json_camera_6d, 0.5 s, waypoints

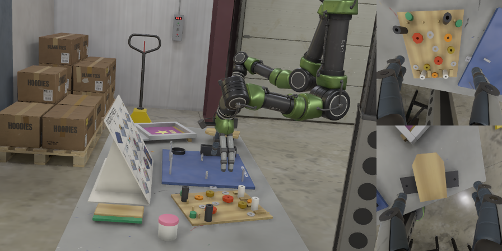R 197 -79 2117, -21 89 40, 23 -36 91, 126, tips 0 -75 146, 12 74 147, -12 74 147. L 101 105 1388, -8 97 25, -21 -26 94, 126, tips 0 75 145, 12 -74 147, -12 -74 147. Base. Camera 587, 8 -97 -24
{"right": {"position": [0.197, -0.079, 2.117], "rotation": [-0.952, -0.279, 0.128, 0.227, -0.359, 0.906], "gripper": 0.126, "thumb": [0.000, -0.075, 0.146], "index": [0.012, 0.074, 0.147], "middle": [-0.012, 0.074, 0.147]}, "left": {"position": [0.101, 0.105, 1.388], "rotation": [-0.974, -0.026, -0.224, -0.210, -0.257, 0.943], "gripper": 0.126, "thumb": [0.000, 0.075, 0.145], "index": [0.012, -0.074, 0.147], "middle": [-0.012, -0.074, 0.147]}, "base": [0.000, 0.000, 0.000]}

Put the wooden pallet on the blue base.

{"right": {"position": [0.176, 0.022, 2.132], "rotation": [-0.977, -0.128, 0.169, 0.195, -0.224, 0.955], "gripper": 0.126, "thumb": [0.000, -0.075, 0.146], "index": [0.012, 0.074, 0.147], "middle": [-0.012, 0.074, 0.147]}, "left": {"position": [0.101, 0.105, 1.388], "rotation": [-0.974, -0.026, -0.224, -0.210, -0.257, 0.943], "gripper": 0.126, "thumb": [0.000, 0.075, 0.145], "index": [0.012, -0.074, 0.147], "middle": [-0.012, -0.074, 0.147]}, "base": [0.000, 0.000, -0.001]}
